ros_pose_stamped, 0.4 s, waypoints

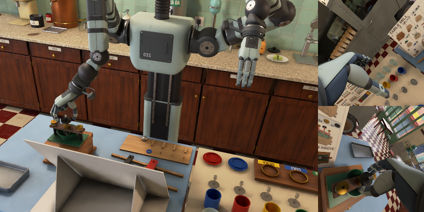R 465 -249 183, -1 0 -100, 56 -83 -1, 44, tips 13 11 104, 20 67 105, 5 68 105, -8 34 55. L 438 345 444, 0 0 -100, -100 0 0, 81, tips 13 10 103, 18 -89 104, 3 -89 105, -11 -90 102. Base. Camera 1241 282 776, -84 -19 -51, -25 97 6
right_pose: {position: {x: 0.4654, y: -0.2490, z: 0.1830}, orientation: {x: -0.957, y: -0.291, z: 0.006, w: 0.001}}
right_gripper: {position: 0.0442}
right_thumb: {thumb_x: 0.0130, thumb_y: 0.0109, thumb_z: 0.1044}
right_index: {index_x: 0.0197, index_y: 0.0675, index_z: 0.1054}
right_middle: {middle_x: 0.0051, middle_y: 0.0680, middle_z: 0.1053}
right_ring: {ring_x: -0.0083, ring_y: 0.0337, ring_z: 0.0551}
left_pose: {position: {x: 0.4379, y: 0.3449, z: 0.4444}, orientation: {x: 0.707, y: -0.707, z: 0.000, w: 0.001}}
left_gripper: {position: 0.0806}
left_thumb: {thumb_x: 0.0126, thumb_y: 0.0103, thumb_z: 0.1033}
left_index: {index_x: 0.0177, index_y: -0.0890, index_z: 0.1043}
left_middle: {middle_x: 0.0034, middle_y: -0.0895, middle_z: 0.1053}
left_ring: {ring_x: -0.0106, ring_y: -0.0901, ring_z: 0.1021}
base: {forward: 0.0000, left: 0.0000, turn_left: 0.000}

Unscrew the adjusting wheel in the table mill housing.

right_pose: {position: {x: 0.4662, y: -0.2500, z: 0.1819}, orientation: {x: -0.988, y: 0.153, z: 0.006, w: -0.004}}
right_gripper: {position: 0.0447}
right_thumb: {thumb_x: 0.0130, thumb_y: 0.0107, thumb_z: 0.1044}
right_index: {index_x: 0.0197, index_y: 0.0674, index_z: 0.1054}
right_ring: {ring_x: -0.0088, ring_y: 0.0340, ring_z: 0.0547}
left_pose: {position: {x: 0.4380, y: 0.3443, z: 0.4445}, orientation: {x: 0.707, y: -0.707, z: 0.000, w: 0.000}}
base: {forward: -0.0006, left: -0.0006, turn_left: 0.000}
